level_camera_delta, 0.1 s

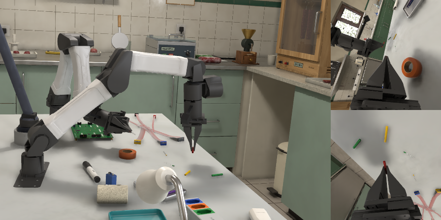R 111 414 1340, 8 100 1, -99 8 8, 5. L -95 388 1396, 88 16 -46, -24 96 -13, 2. Camera 1277, 1 22 98, 100 -6 0

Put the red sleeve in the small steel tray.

R480493492507538499499 L500500500500500500498
